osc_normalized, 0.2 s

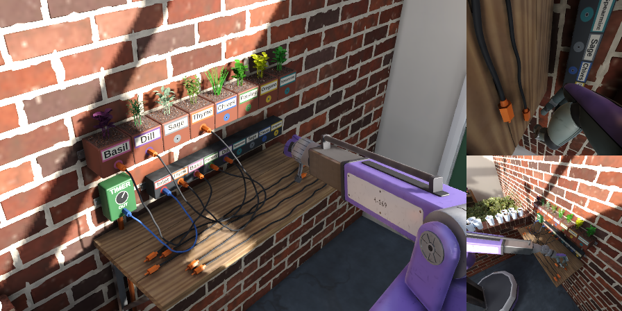R 694 -457 46, -3 -82 -57, 100 -2 -4, 7, tips 15 29 122, 15 66 123, 6 36 87, -9 32 78, -18 33 70. Base. Camera -41 696 878, 58 -62 -53, -73 -68 0

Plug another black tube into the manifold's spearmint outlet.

[-0.002, 0.002, -0.100, 0.000, 0.000, -0.011, 0.84, 0.000, 0.000, 0.000, 0.000, 0.000, 0.000, 0.000, 0.000, 0.000, 0.000, 0.000, 0.000, 0.000, 0.000, 0.000, 0.000, 0.000, 0.000]
